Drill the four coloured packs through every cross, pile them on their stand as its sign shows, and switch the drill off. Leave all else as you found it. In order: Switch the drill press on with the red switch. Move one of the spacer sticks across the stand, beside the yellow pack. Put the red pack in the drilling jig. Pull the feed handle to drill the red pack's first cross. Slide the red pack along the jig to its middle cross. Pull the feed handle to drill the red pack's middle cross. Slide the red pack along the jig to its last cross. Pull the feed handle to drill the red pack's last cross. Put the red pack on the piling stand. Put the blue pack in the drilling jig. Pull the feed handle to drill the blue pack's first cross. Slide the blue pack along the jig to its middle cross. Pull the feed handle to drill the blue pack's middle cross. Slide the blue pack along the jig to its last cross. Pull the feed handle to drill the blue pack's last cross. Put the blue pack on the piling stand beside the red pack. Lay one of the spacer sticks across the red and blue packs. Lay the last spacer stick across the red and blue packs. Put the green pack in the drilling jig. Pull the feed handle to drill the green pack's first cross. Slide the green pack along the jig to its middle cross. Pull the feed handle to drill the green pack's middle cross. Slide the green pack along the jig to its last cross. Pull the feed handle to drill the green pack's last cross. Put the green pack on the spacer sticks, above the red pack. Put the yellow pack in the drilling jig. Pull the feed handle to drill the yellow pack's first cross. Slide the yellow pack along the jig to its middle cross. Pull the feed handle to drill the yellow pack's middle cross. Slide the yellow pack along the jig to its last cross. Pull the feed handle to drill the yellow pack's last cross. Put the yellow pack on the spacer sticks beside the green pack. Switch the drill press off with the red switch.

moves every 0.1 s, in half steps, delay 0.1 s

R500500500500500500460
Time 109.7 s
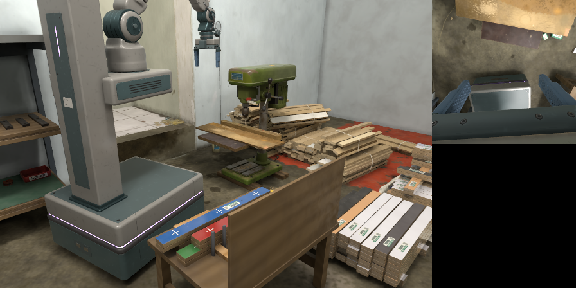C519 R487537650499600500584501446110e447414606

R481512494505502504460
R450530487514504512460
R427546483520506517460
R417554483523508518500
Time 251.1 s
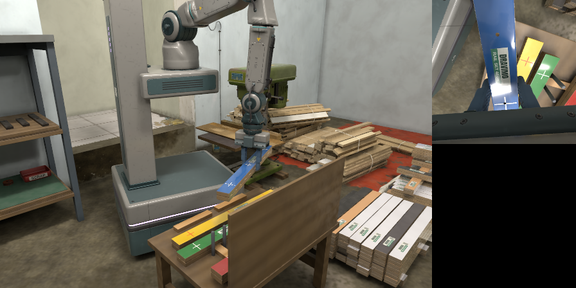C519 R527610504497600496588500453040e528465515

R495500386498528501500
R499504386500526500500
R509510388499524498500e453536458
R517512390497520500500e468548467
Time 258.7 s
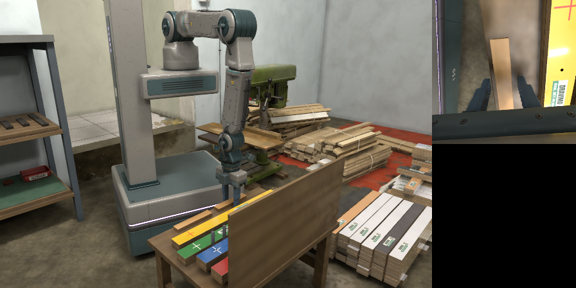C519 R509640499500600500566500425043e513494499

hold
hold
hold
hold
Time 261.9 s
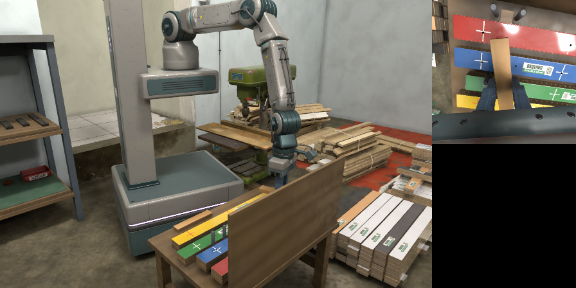C519 R549618471500600500438500422024e531486513

R530500480500530500500
R514498489500514500500
hold
hold
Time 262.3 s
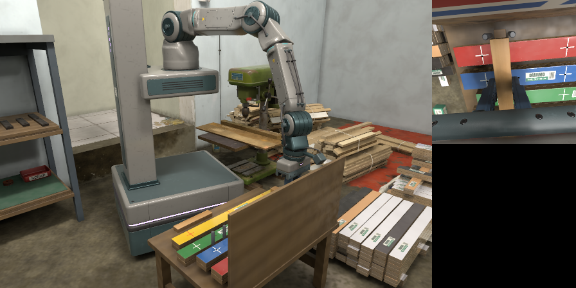C519 R554618467500600500425500434024e533489515

R500500500500500500500
hold
hold
hold
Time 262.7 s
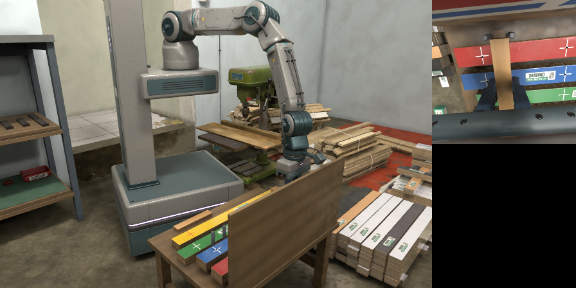C519 R554618467500600500425500434024e533489515

hold
hold
hold
hold
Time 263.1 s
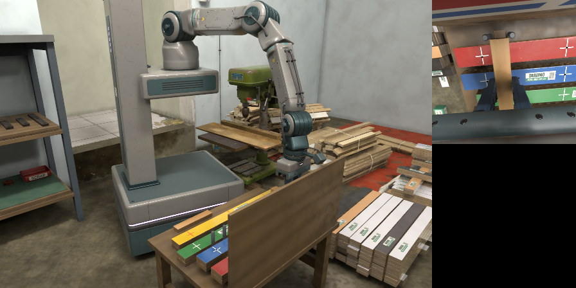C519 R554618467500600500425500434024e533489515

R508502494
R514508489
R513522490
R505532496
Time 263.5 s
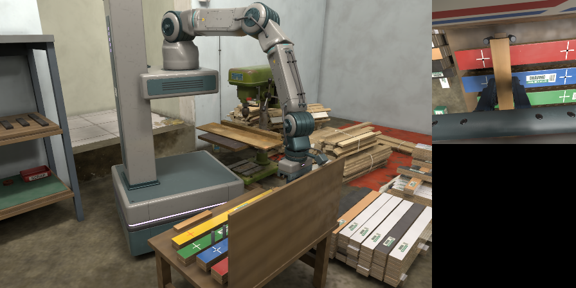C519 R556619466500600500425500434024e533491515

R500540500
R500542500
R498536501
R500524500
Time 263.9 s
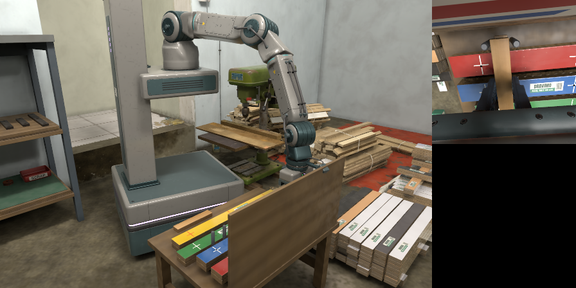C519 R557627466500600500425500434024e532500515

hold
R500504500
hold
hold
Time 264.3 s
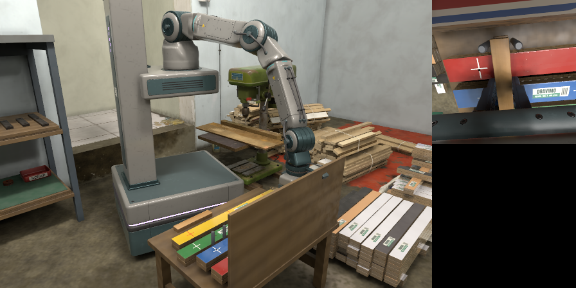C519 R557630466500600500425500434024e532503515

hold
R500500500500500500513
hold
hold
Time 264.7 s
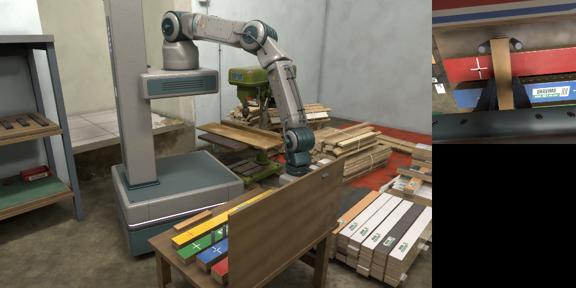C519 R557630466500600500425500434036e532503515

hold
R498488501
R497452500
R489426498500494500500
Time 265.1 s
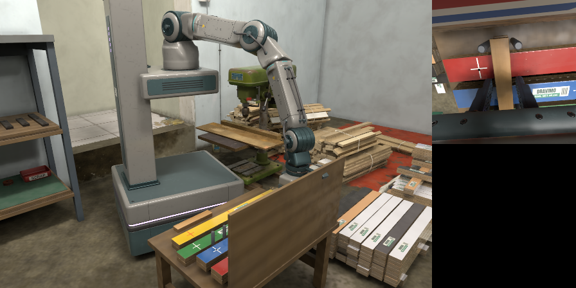C519 R556629466500600500425500434037e532502515

R466432498500480500500
R441460502500470500500
R431484502500462500500
R428496501501460502500
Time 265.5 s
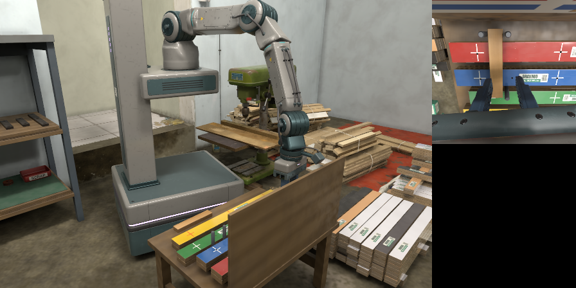C519 R550617466500600500433500426037e529487512

R426502501501460502500
R426502501500460500500
R427502500500460500500
R426502501500460500500
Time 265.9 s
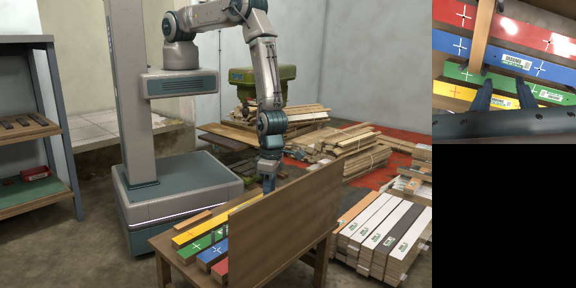C519 R535617466500600500457500410037e520481504

R426502501500460500500
R426502501500460500500
R427502500501460502500
R426502501501460502500
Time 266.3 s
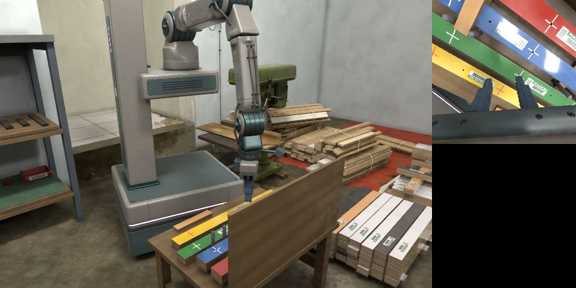C519 R518617466500600500488500401037e505477496

R427502503500460500500
R426502501500460500500
R427502500500460500500
R426504501500460500500
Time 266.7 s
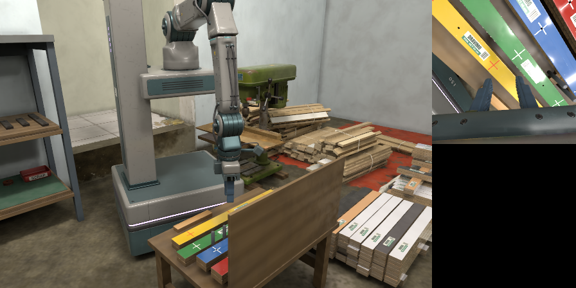C519 R504618466500600500514500401037e495475492

R426502501500460500500
R427502503501460502500
R428502501501460502500
R428502501500462500500
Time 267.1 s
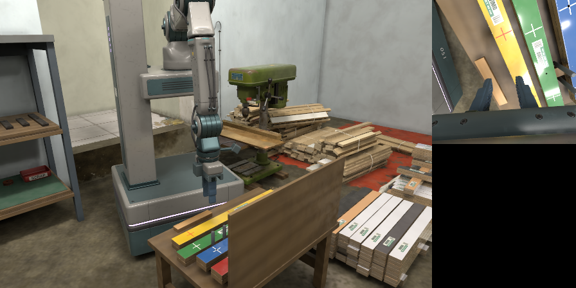C519 R489618466500600500542500409037e482475488

R430502500500464500500
R440502500500468500500
R466502501500480500500
R488500501
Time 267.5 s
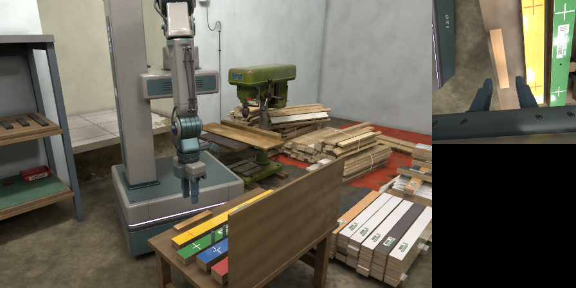C519 R474619467500600500565500424037e468475486

hold
hold
hold
hold
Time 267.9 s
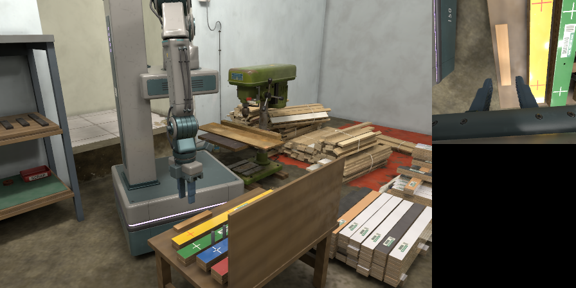C519 R474619467500600500566500425037e468475486

hold
hold
hold
hold
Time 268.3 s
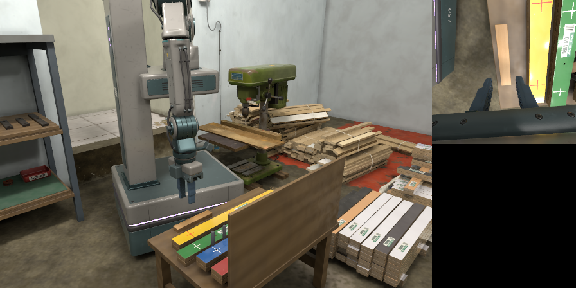C519 R474619467500600500566500425037e468475486

hold
hold
R512530509500502500506
R523562518
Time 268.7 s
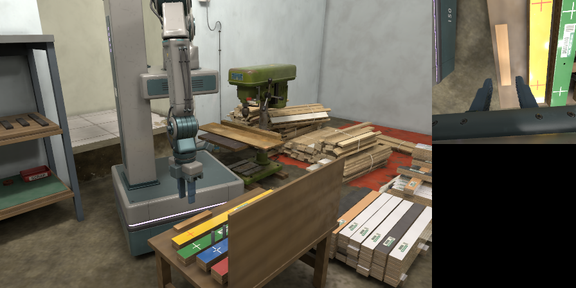C519 R474619467500600500566500425037e468475486

R524578519
R516574511
R506566505
R501556502
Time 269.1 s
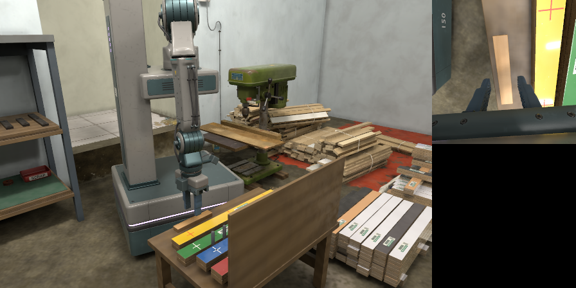C519 R478632470500600500566500424043e473488485

R499532498
hold
R502500499
R500500500
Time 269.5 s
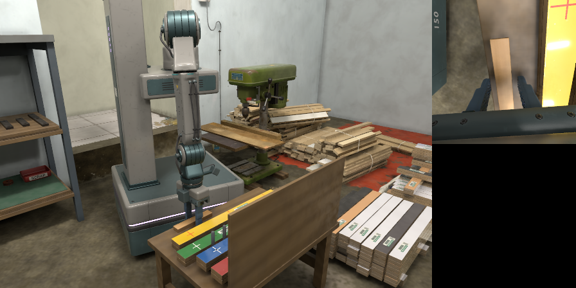C519 R478640470500600500566500424043e474495485

hold
hold
hold
hold
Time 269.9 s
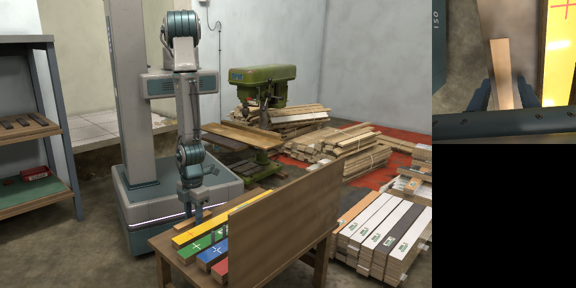C519 R478640470500600500566500424043e474495485

hold
hold
hold
hold
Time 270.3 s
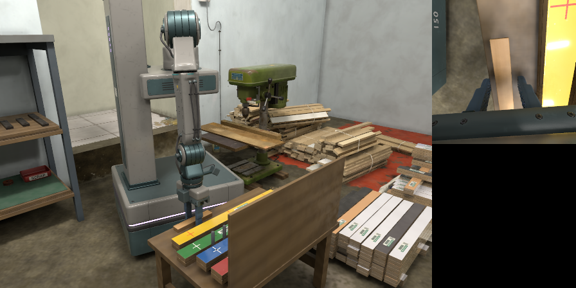C519 R478640470500600500566500424043e474495485

hold
hold
R500500500500500500460
R500500500500500500460
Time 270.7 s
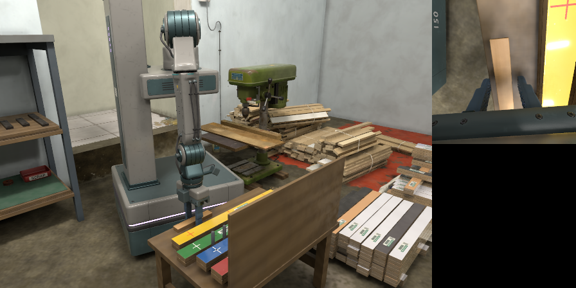C519 R478640470500600500566500424043e474495485

R500500500500500500463
hold
R500484500
R500446500
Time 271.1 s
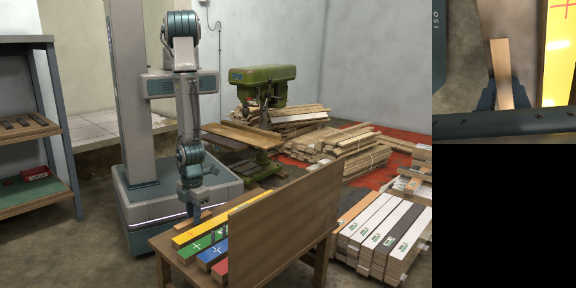C519 R478640470500600500566500424024e474495485

R502414493500504500500
R510408483500516500500
R517424472500528500500e509432508
R524450465500536500500e515464506
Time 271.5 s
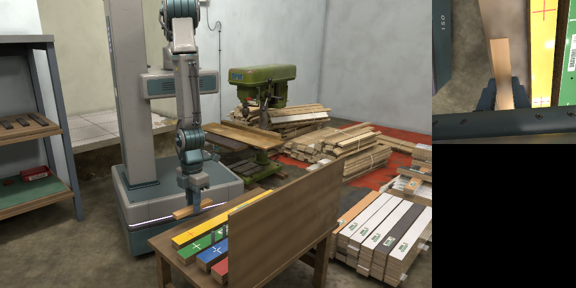C519 R479626468500600499562500422024e474482485

R526474461502538499500e518490504
R526490458502540499500e520504503
R524496459500540500500e521512502
R524498459498540501500
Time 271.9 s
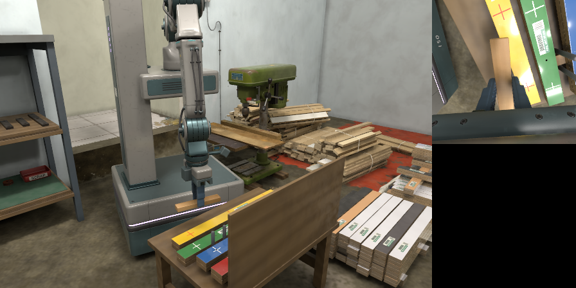C519 R484619459500600500535500407024e478478487

R526498461500540500500
R526500461500540500500
R524500459500542500500
R526500458498542501500
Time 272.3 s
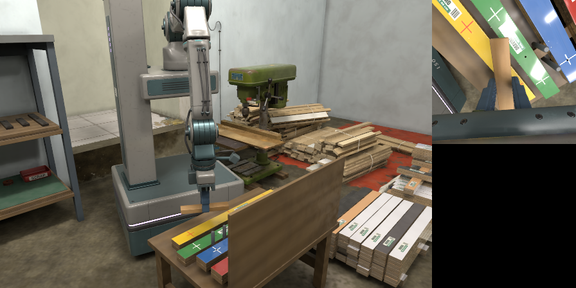C519 R489619451500600500507500400024e484481487

R526498458500540500500
R524500459500540500500
R524498459499540498500
R526498461497540500500
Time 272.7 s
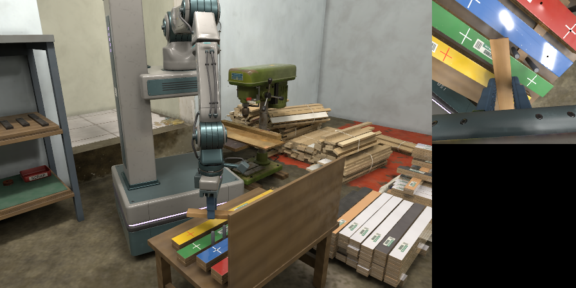C519 R494619443500600501481500402024e488485488

R524498459498540501500
R524498459500540500500
R524500459500540500500
R526498458499540498500
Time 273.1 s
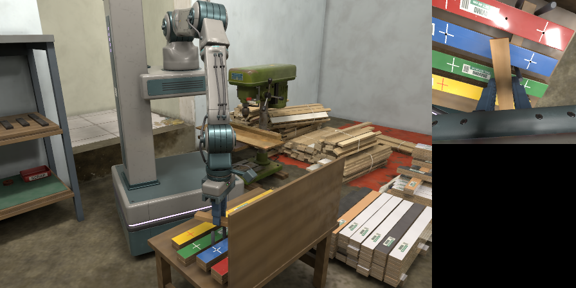C519 R499618435500600500454500411024e492491489

R524500459499540498500
R524500462500540500500
R522500469500534500500
R513498480
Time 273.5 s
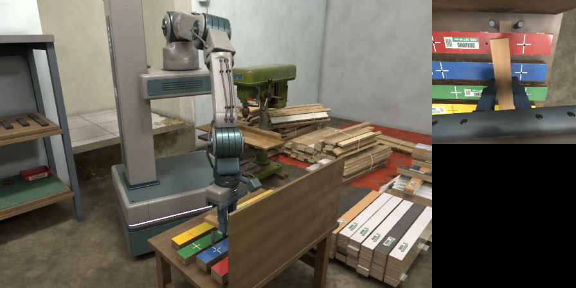C519 R504618427500600500430500428024e495500490

hold
hold
hold
hold
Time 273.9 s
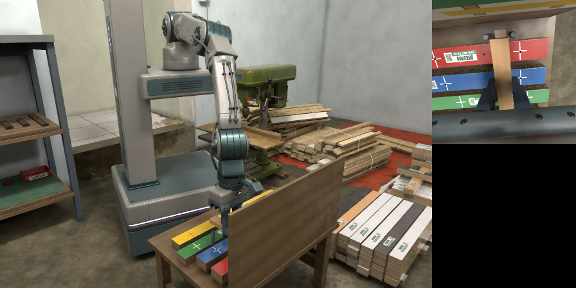C519 R506618424500600500425500434024e495503491

hold
R500500500500502500500
hold
hold
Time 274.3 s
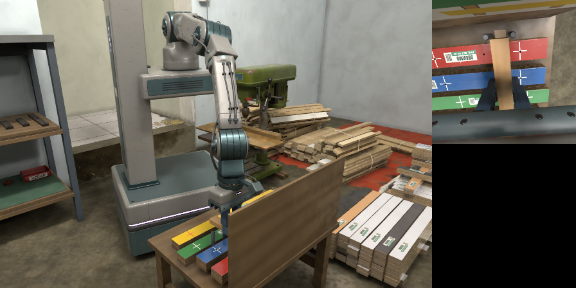C519 R506618424500600500425500434024e495503491

hold
hold
hold
R508502494
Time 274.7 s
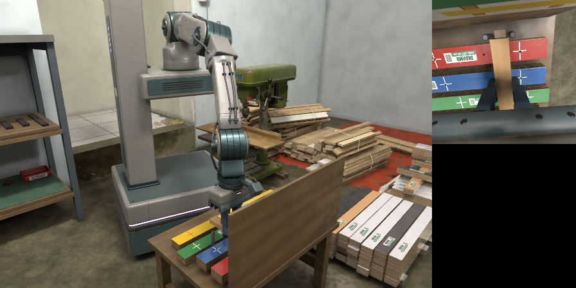C519 R506618424500600500424500434024e495503491

R515508486
R513520490
R505532496
R500540500
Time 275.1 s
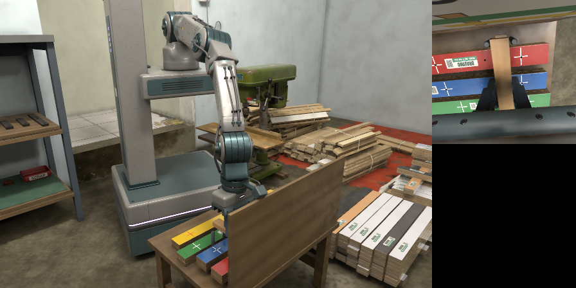C519 R508620422500600500425500434024e495509491

R500542500
R500534500
R500524500
R502512499
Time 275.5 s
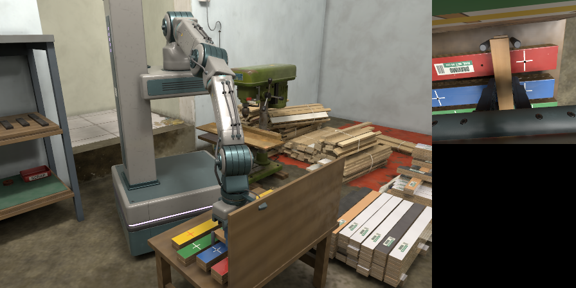C519 R508628423500600500424500434024e492520493

hold
hold
hold
hold
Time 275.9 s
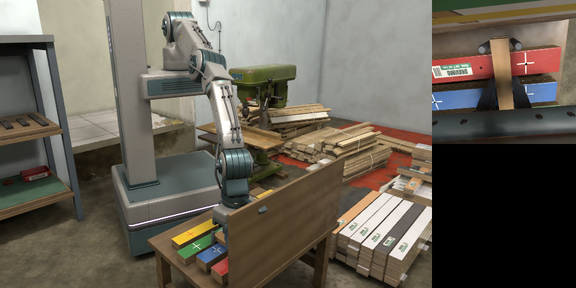C519 R508630422500600500424500434024e491523494

hold
hold
hold
hold
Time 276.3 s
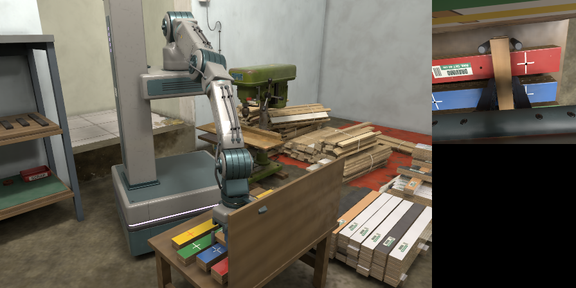C519 R508630422500600500424500434024e491523494

hold
hold
hold
hold
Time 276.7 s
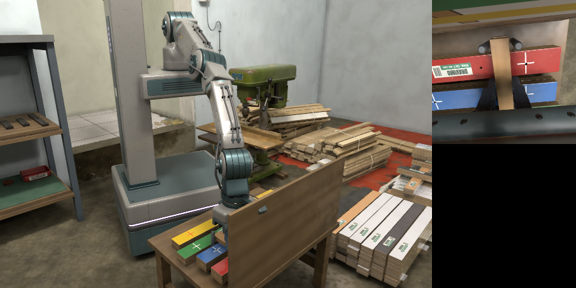C519 R508630422500600500424500434024e491523494

hold
hold
hold
hold
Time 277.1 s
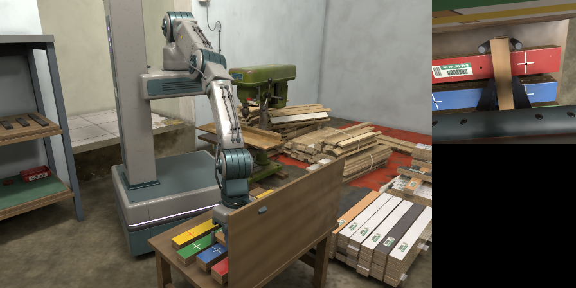C519 R508630422500600500424500434024e491523494

hold
hold
hold
hold
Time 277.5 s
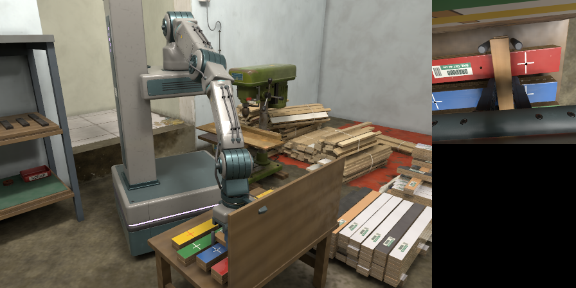C519 R508630422500600500424500434024e491523494

hold
hold
hold
hold
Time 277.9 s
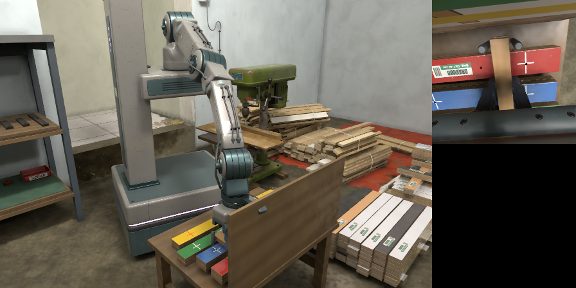C519 R508630422500600500424500434024e491523494

hold
hold
hold
hold
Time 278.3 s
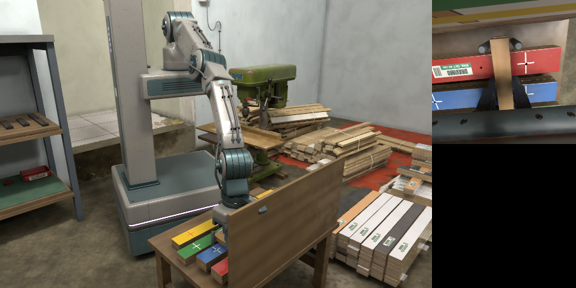C519 R508630422500600500424500434024e491523494

hold
hold
R500500500500500500513
hold
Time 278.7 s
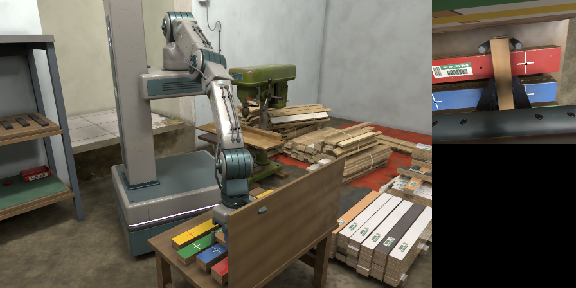C519 R508630422500600500424500434024e491523494

hold
hold
hold
R498472501500498500500
